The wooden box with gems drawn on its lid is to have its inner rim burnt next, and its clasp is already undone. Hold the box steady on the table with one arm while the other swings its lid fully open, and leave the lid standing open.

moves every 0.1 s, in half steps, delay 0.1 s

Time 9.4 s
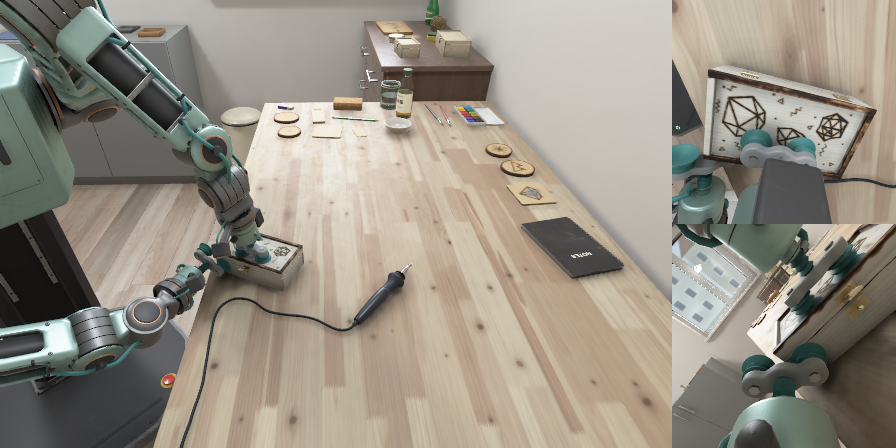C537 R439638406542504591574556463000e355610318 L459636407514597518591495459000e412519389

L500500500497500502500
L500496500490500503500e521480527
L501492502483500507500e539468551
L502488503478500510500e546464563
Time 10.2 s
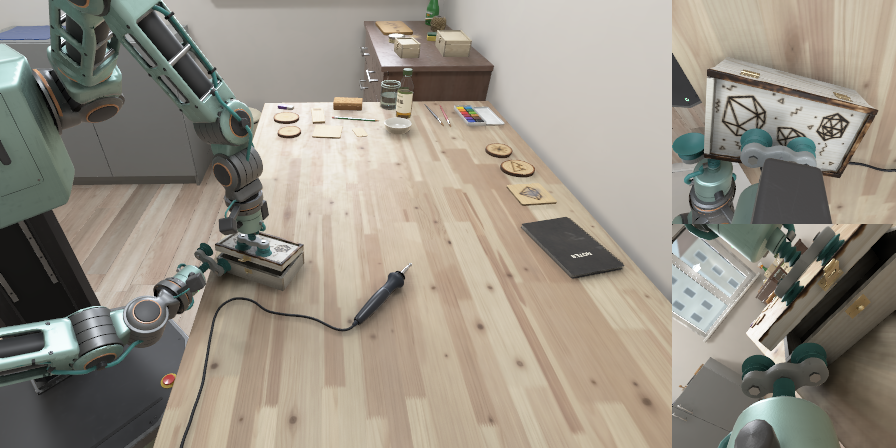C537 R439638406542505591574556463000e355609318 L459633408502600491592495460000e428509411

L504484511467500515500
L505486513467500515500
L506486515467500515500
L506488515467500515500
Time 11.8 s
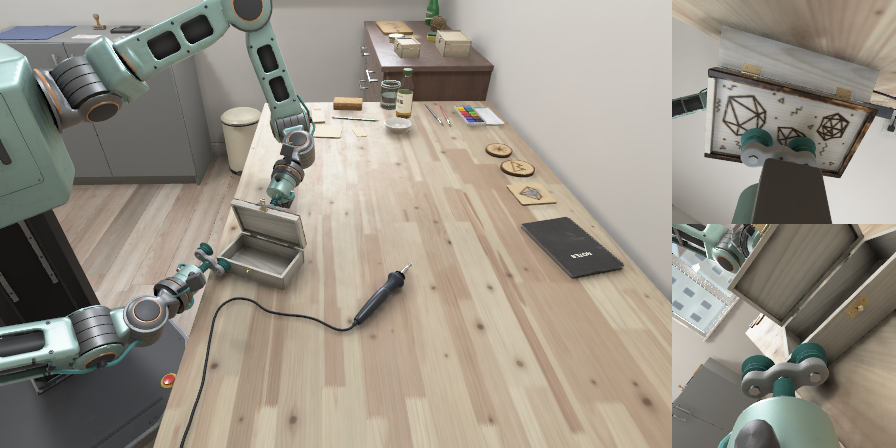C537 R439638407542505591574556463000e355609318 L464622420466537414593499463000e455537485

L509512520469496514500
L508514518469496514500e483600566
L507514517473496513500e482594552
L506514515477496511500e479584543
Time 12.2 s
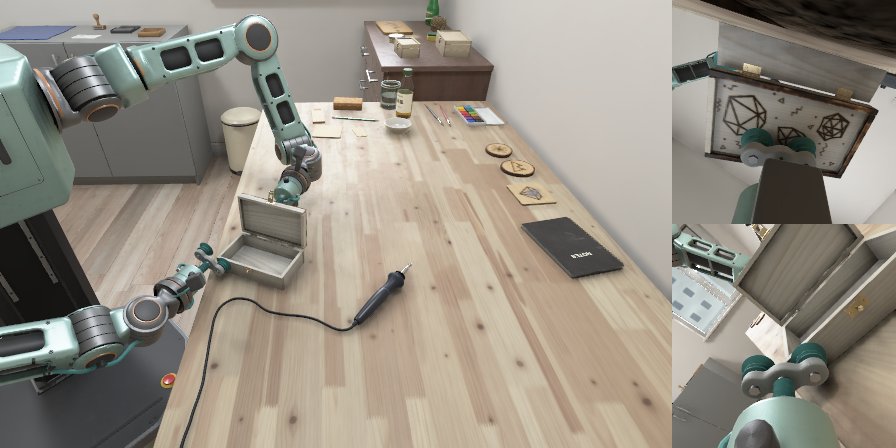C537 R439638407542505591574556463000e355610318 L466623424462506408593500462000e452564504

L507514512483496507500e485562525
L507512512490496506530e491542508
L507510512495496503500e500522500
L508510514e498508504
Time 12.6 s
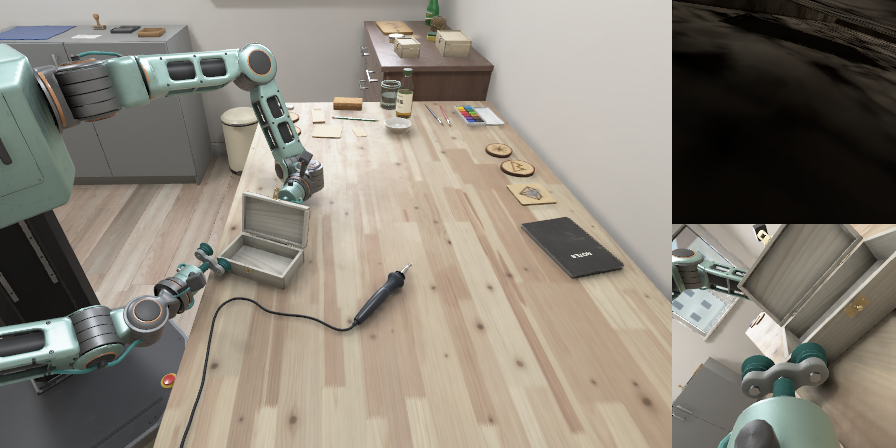C537 R439638407542505591574556463000e355609318 L467624426463490408593501463000e450575506

L508508509e495500507
hold
hold
L502502499
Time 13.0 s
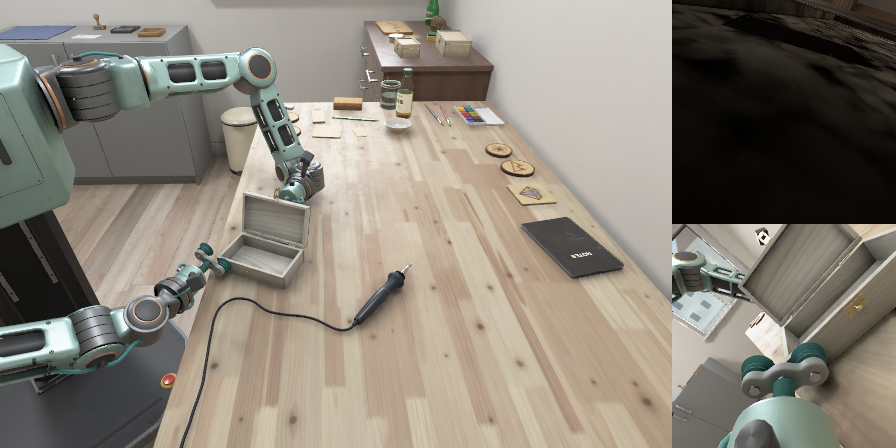C537 R439638407542505591574556463000e355609318 L467625428464491407593501464040e449575507

hold
L501500502
L505498509
L509496520502500499500
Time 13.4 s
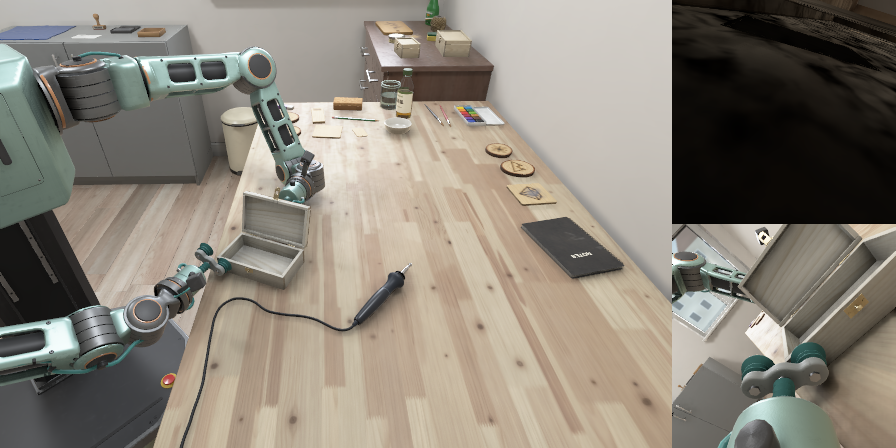C537 R439638407542505591574556463000e355609318 L468624428464491407593501464040e449575508

L515494521505498497500e474496534
L513496514507498496500e459498552
L500498504506502499500e460504547
L494502497504504500500e490498511
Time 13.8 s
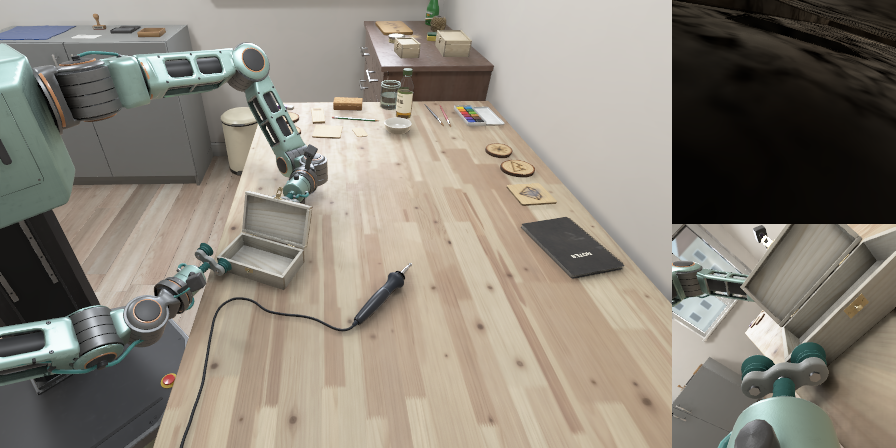C537 R439638407542505591574556463000e355609318 L469623431464496407593501464040e442575516

Re502500503 L500500500506502499500e518476480
L507492512513500495500e535442461
L515472526522498487500e548390432
L520454539536496482500e548342416
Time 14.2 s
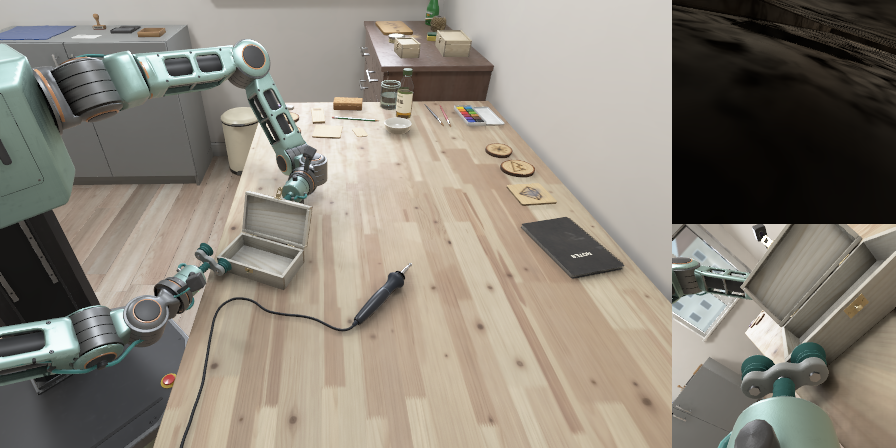C537 R439638407542505591574556462000e355609318 L470623432463503407593501463040e448567509

L518440538541496479500e529324411
L509440520539496480500e508344414
R498504497 L500452500536498482500
L496458489534500483500
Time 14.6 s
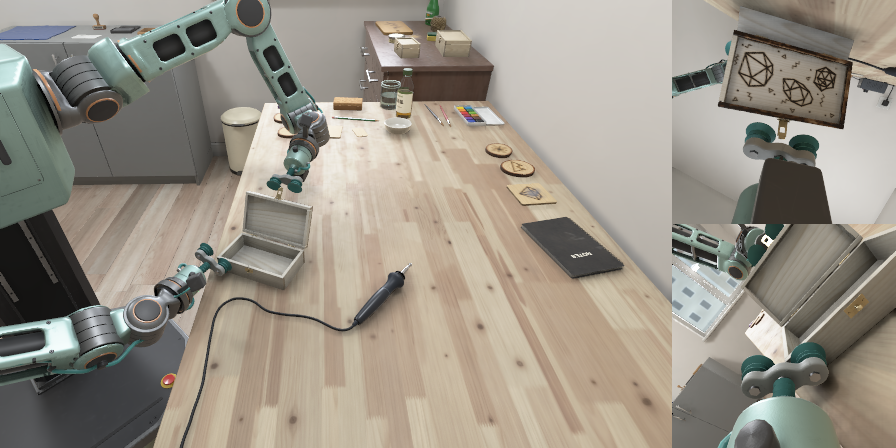C537 R439638407542505591574556462000e356609318 L472611437470535411594496466040e451533491

L491462477535500484500
L486468469535498484500
L482476462534498483500
R499504498 L480488458534500483500
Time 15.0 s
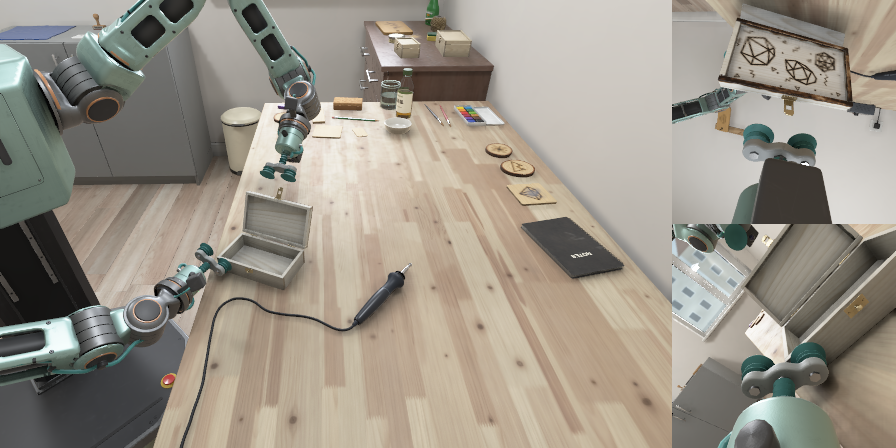C537 R439638407542505591574556462000e355609318 L469604431477560423594493466040e444511469

L479502457535500484500
L480512458535498484500
L481520463535498484500
L483528466534498483500
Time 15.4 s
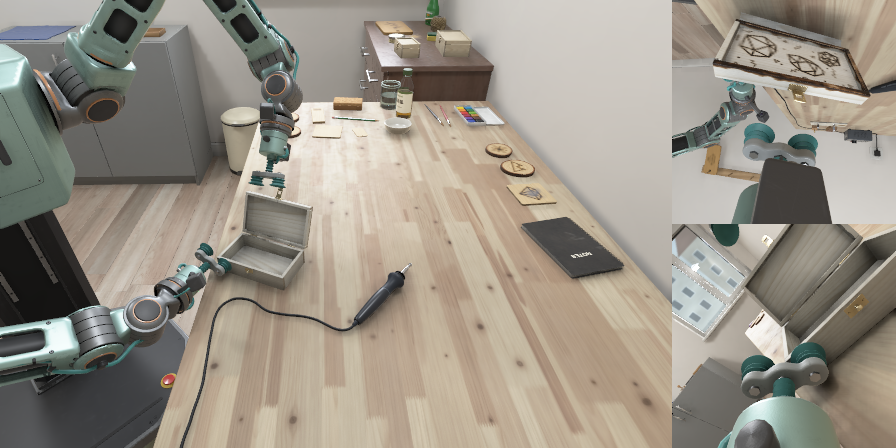C537 R439638407542505591574556462000e355609318 L464606422486580441593490465040e435502444

L484532468534498483500
L484536472534498483500
L486540476534498483500
L488542479535498484500
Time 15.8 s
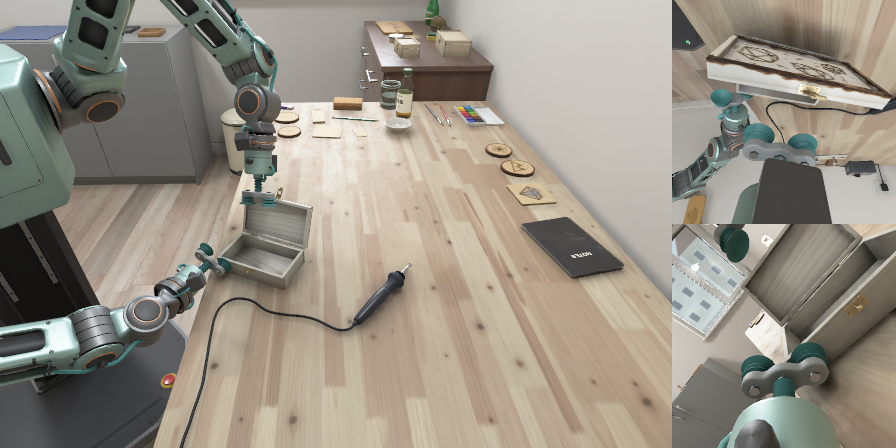C537 R439638407542505591574556462000e356609318 L461614416499593463592487463040e426502421

L489544481535498484500
L491544484534498483500
L492544486534498483500e452532422
L493544488532498484500e459526443
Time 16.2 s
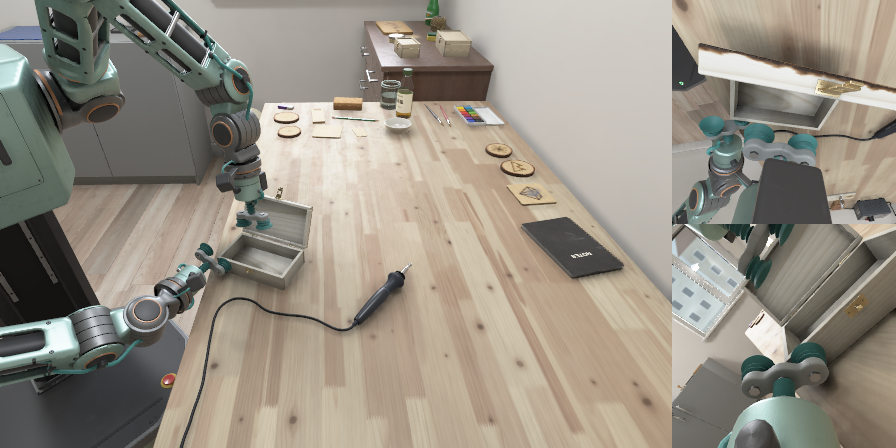C537 R439638407542505591574556462000e356609318 L459624412511599488591485461040e415509400

L495538491527498487500e469524455
L494542494522498490500e488524468
L494558494e523528489
R499504498503496501530 L494570494503500498500e551532505
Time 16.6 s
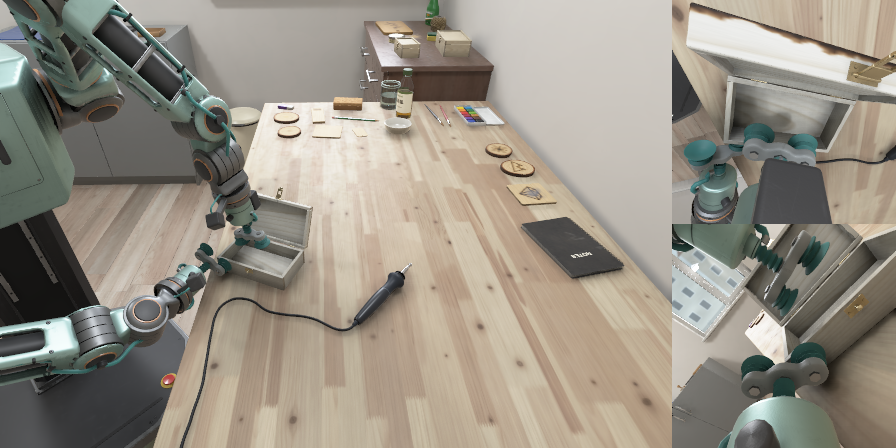C537 R439638406542505591574556462000e355609318 L457634411519598504590484460040e414514394

L496566498e554532510
L497552499e544528509
L498538501e532526502
L498524501
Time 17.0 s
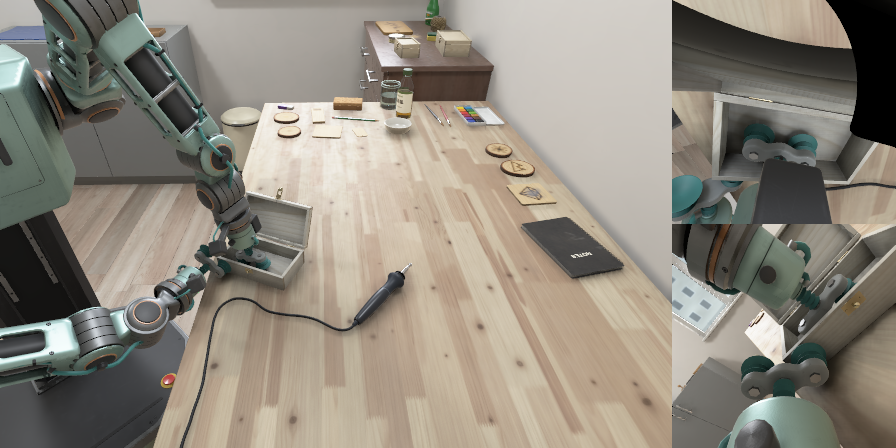C537 R439639406541505591574556463040e355609318 L457646410519598504590484459040e424521396

hold
hold
L500502500
L500502500500500500460
hold
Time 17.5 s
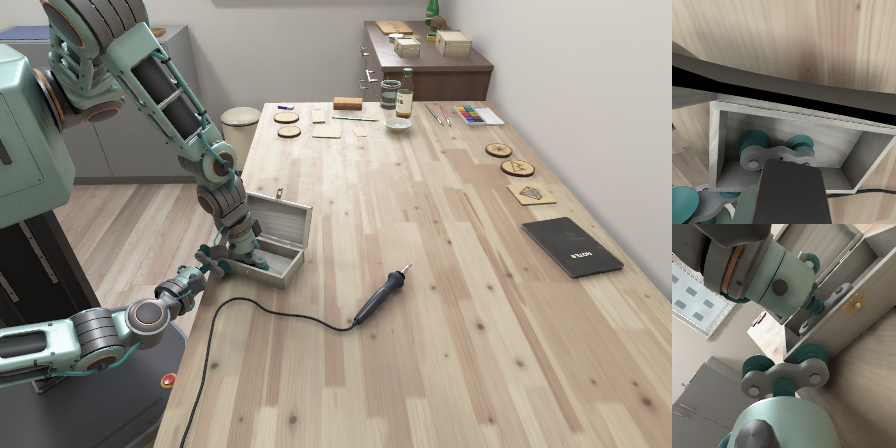C537 R439639406540504591575556464040e355609318 L457647410519598504590484459040e424522395

hold
L500502500
hold
hold
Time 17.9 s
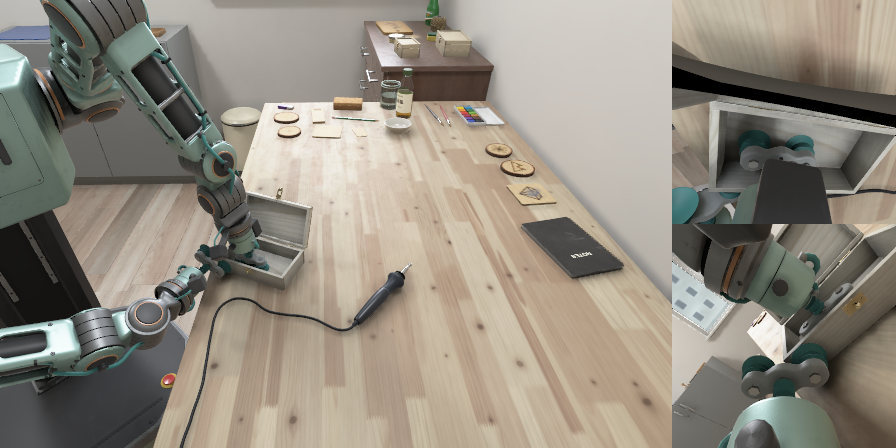C537 R439639406540504591575556464040e355609318 L457647410519598504590484459000e425522395

hold
hold
R491492480 L514502508
R483482459 L529502518502502499500
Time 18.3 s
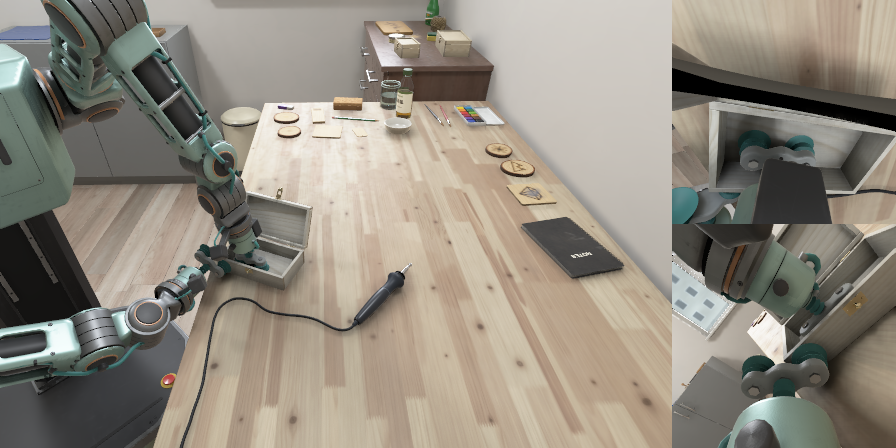C537 R439639406540504591575556464040e355609317 L457647410519598504590484459000e425522396

R482468453 L544502528501504497500
R482452457e474478455 L555502535501506497500
R486442464 L568502541501510497500
R488436472 L578502547501512497500
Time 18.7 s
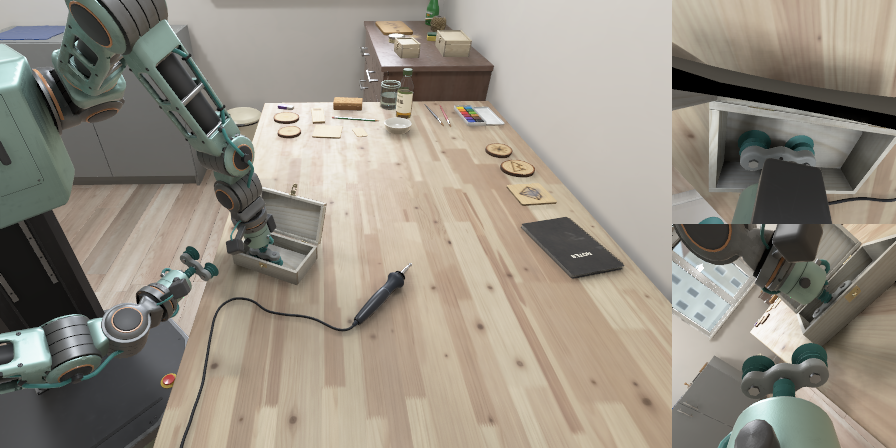C537 R434630396541504591575556464040e349604307 L467647416519598503588484456000e434523403

R492432479 L584502548501514497500
R495430484 L587502549501514497500
R497436490 L588502548501516497500e542524540
R499446494 L588502544500516496500e538524538
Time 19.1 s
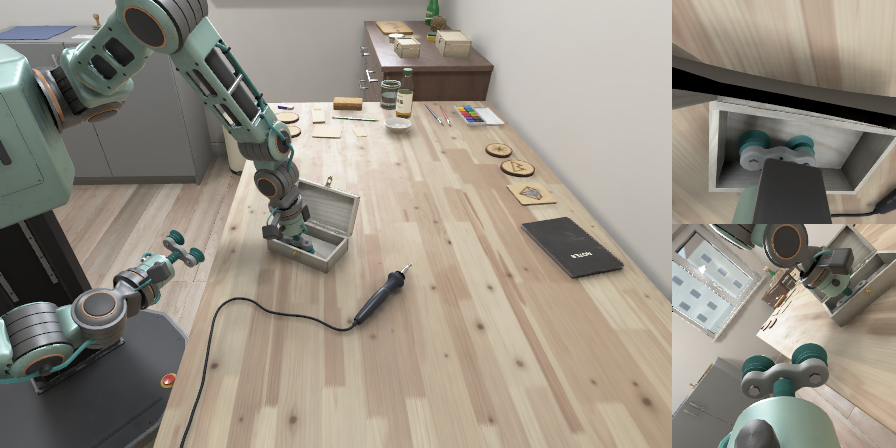C537 R433615392541504591575556464040e347596301 L485647426518598501583485446000e444527413

R500468496 L590502540500516496500e539528540
L592502534500516496500
L593502529500516496500
L595502523500516496500
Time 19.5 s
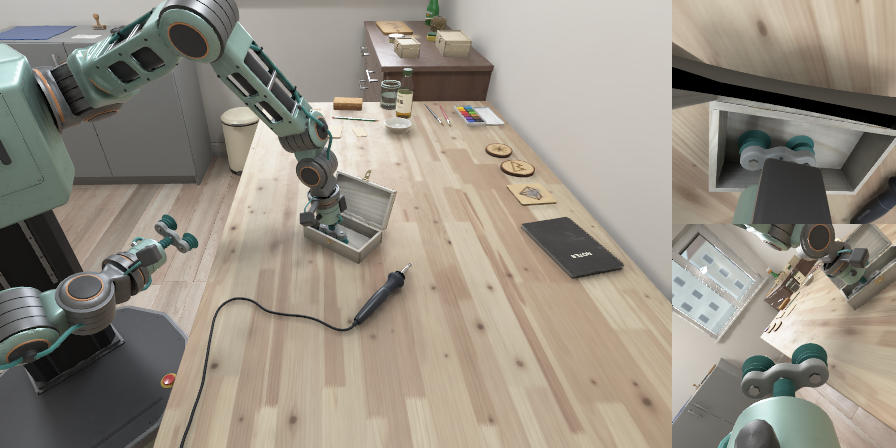C537 R432609391541504591575556464040e347593300 L502647433518598499577485438000e451531420

L595502512500516496500
L597502499500514496500
L590502480500510496500
L578502464500508496500
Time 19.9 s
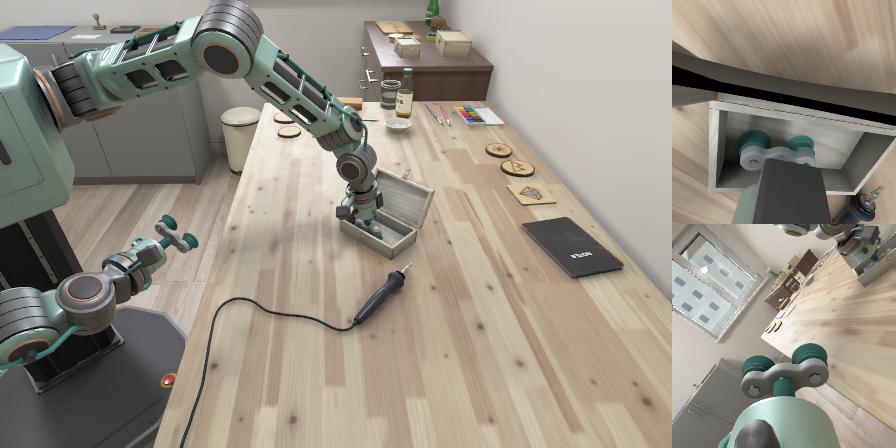C537 R432609391541504591575556464040e347593300 L524647435518598497568486429000e459544431

L556502453
L539502452
L526502457498500497500
L516502468498500497530
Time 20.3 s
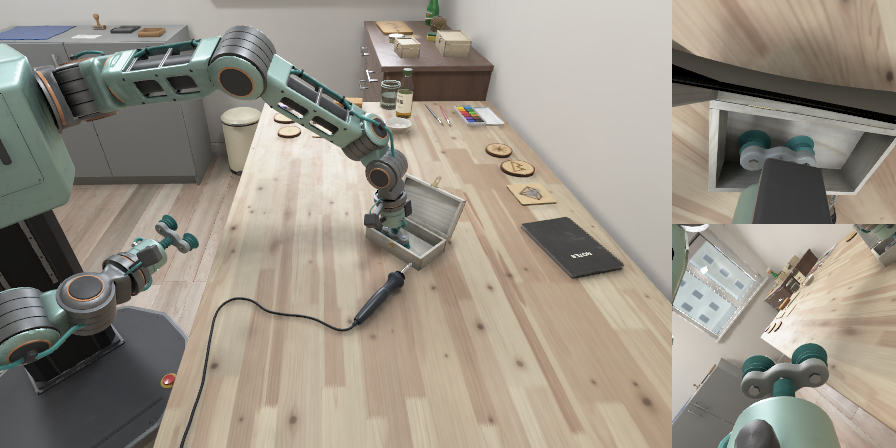C537 R432609391540504591575556464040e347594300 L535647426518598497566486427000e462552431

L508502482
hold
L501502497
hold
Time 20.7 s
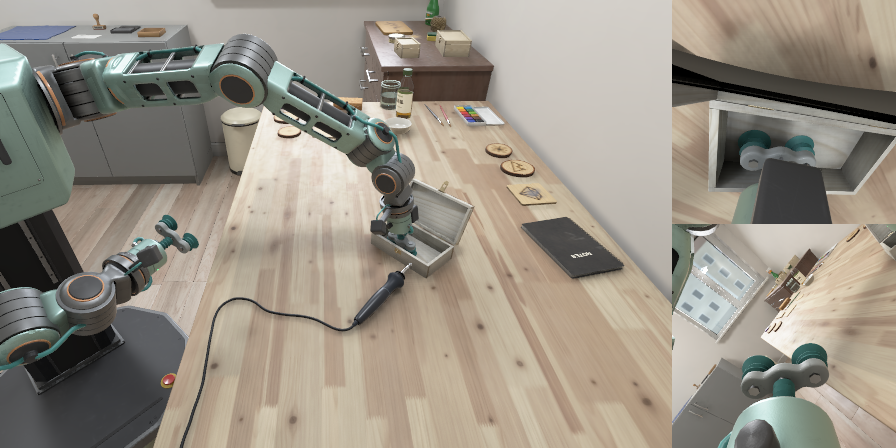C537 R432609391540504591575556464040e347594300 L537647423518598496566485427040e461552431

hold
hold
hold
L498484501
L497462499
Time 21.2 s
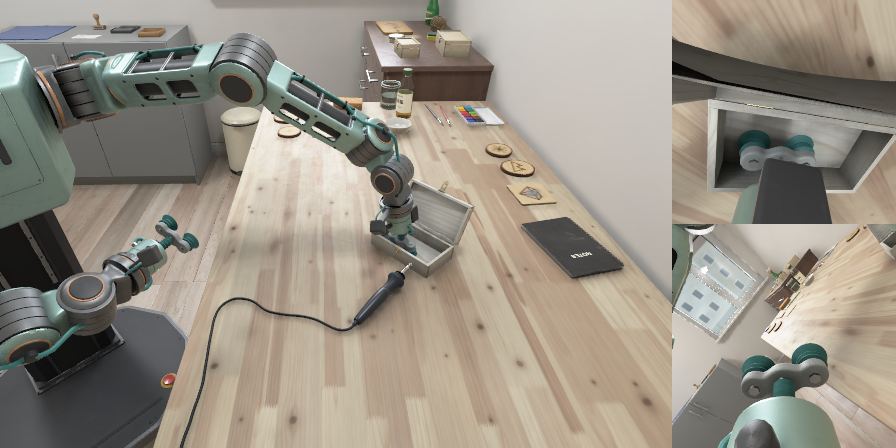C537 R432609391540504591575556464040e347594300 L537646422519598496566484427040e461551430

L495436499499500498500
L490420499500500496500e478434490
L482410497498498489500e465418479
L474406495495498484500e454408476
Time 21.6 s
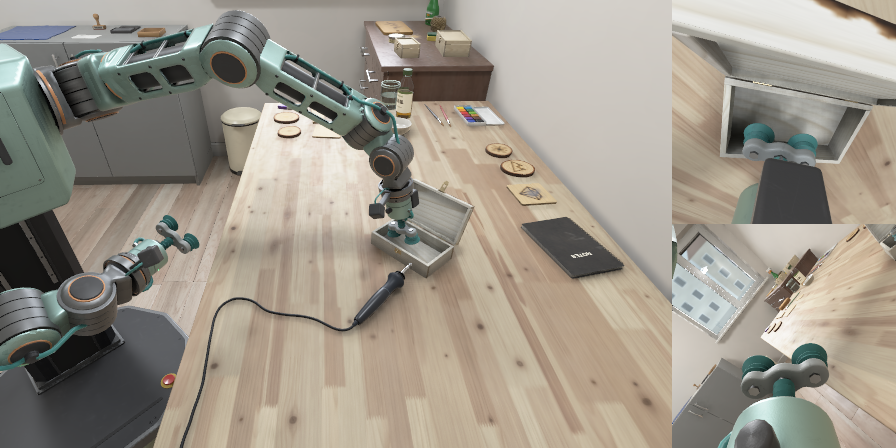C537 R432609391540504591575556464040e347594300 L535632422522597495566482427040e456537428

L465410495494498482500e445408477
L459418496494496482500
L459436496496496486500
L465454495498498489500
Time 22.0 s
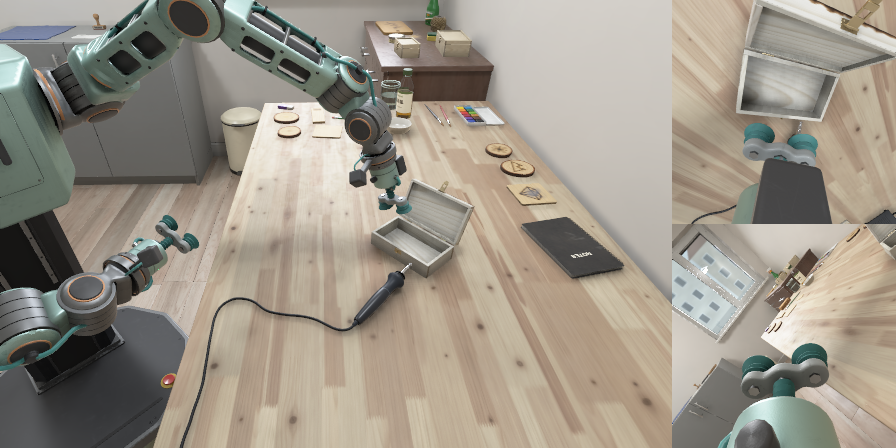C537 R432609391540504591575556465040e347594300 L527613422535593492564470430040e444518423

L479478496499500494500
hold
hold
hold
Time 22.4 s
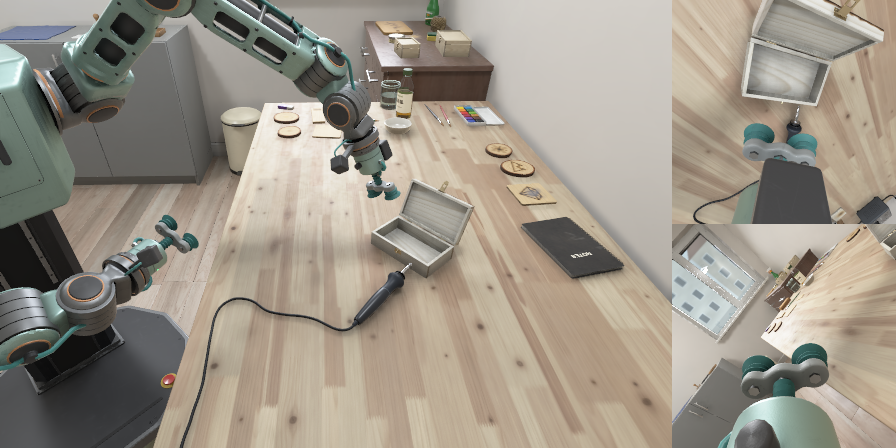C537 R432609391540504591575556464040e347594300 L523609421539592491563466430040e441515422

hold
hold
hold
L499500498
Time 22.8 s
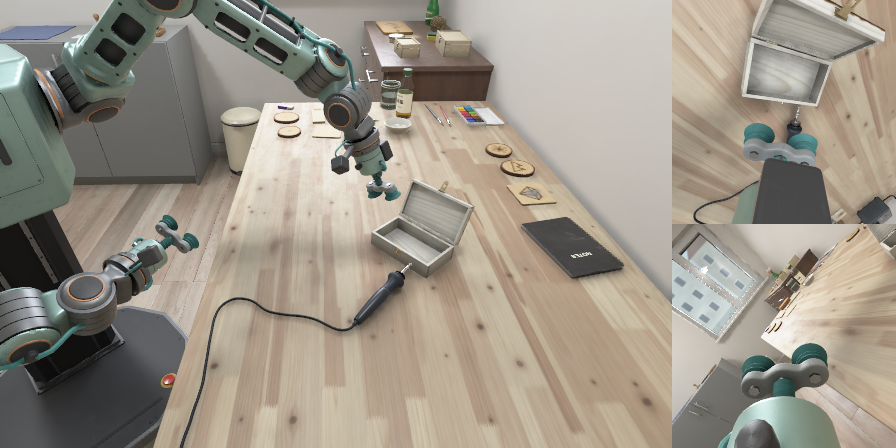C537 R432609391540504591575556464040e347594300 L523609421539592491563467430040e441515422

hold
hold
hold
hold
hold
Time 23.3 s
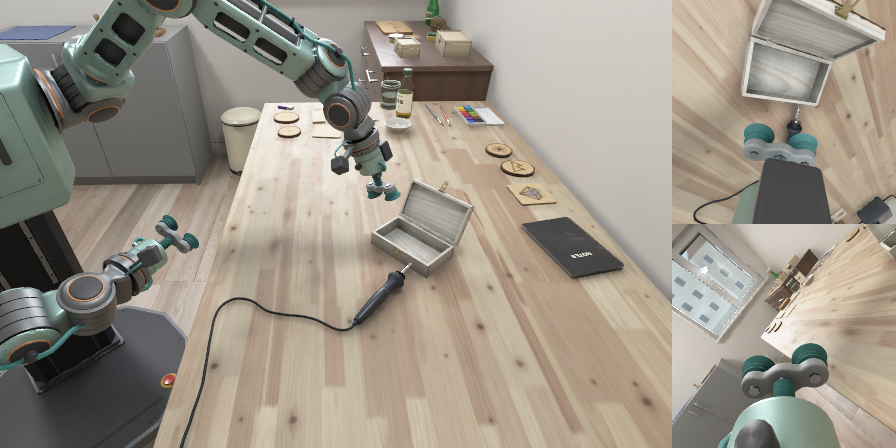C537 R432609391540504591575556464040e347594300 L523609421539592491563467430040e441515422

hold
hold
hold
hold
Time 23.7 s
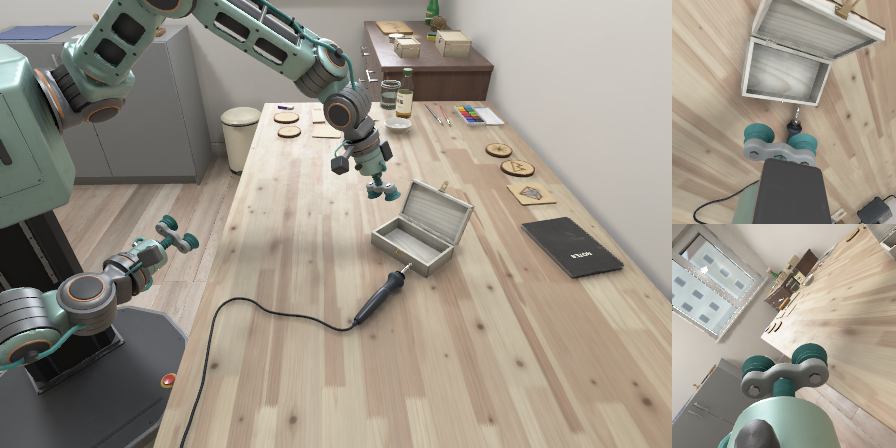C537 R432609391540504591575556464040e347594300 L523609421539592491563467430040e441515422

done
